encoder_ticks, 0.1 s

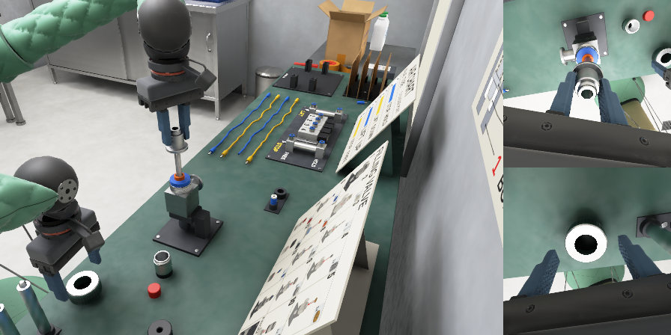R joints 123 57 -126 135 -82 73 -93, 551 -240 833, 0 0 -100, -28 -96 0, 79. L joints 117 23 -100 99 115 -87 29, 709 -58 1035, 0 0 -100, -71 -71 0, 30. Torso joints 477. Camera 871 -672 1378, -1 83 -56, 100 4 3
3453,2695,620,3580,1111,2879,993,79,3383,2304,914,3179,3351,1056,2381,30,477

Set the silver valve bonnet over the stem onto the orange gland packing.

3452,2694,620,3578,1111,2879,992,79,3379,2304,913,3181,3347,1059,2383,0,477
